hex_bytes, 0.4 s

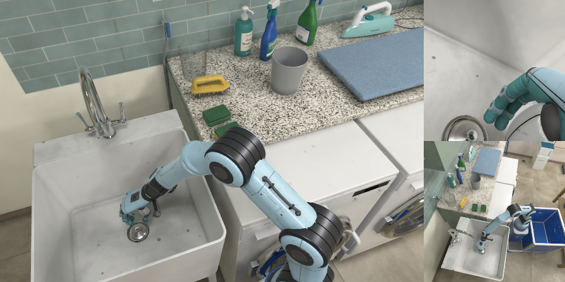R -298 1132 575, 0 100 0, -100 0 -6, 31, tips 18 31 148, 28 80 149, 7 81 149, -12 48 78, -26 47 71. Camera 1223, -1 76 65, 100 1 0

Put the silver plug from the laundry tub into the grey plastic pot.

7F980082781080D7F6B91800800800800800800800800800800800800800800800
